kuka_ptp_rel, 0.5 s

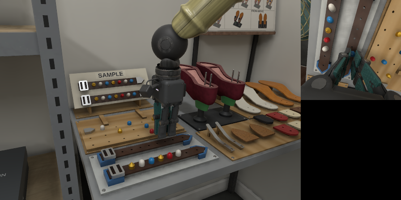R joints 132 11 29 102 -42 -44 138, 740 -61 46, 1 0 -100, 100 -4 1, 12. Torso joints 524. Camera 291 218 325, 83 -43 -35, -45 -89 2

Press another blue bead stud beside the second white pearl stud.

PTP_REL {A1 4.68, A2 1.79, A3 -3.34, A4 10.62, A5 -2.67, A6 5.81, A7 3.22}
GRIP(0.0)
